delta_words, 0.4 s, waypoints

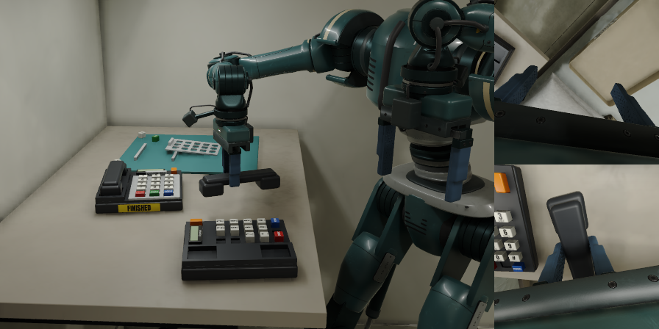R -31 408 1137, 1 100 1, -33 0 95, 35. L 234 260 726, 0 100 0, 53 0 -85, 110. Base. Camera 497, 0 32 95, 100 -1 0

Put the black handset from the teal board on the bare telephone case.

R left 1 down 1 near 149 cw 15 close 35 L right 0 tipaway 0
